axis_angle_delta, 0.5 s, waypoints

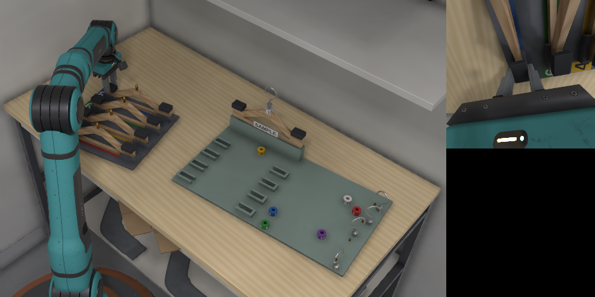R 692 297 66, 1 0 -100, -100 0 -1, 29. Camera -613 -797 1376, 65 32 -69, 46 -89 3

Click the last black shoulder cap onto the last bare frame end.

position: 0.1 -0.1 0.5; rotation: -0.12 0.99 -0.01 0.2; gripper: 0.0
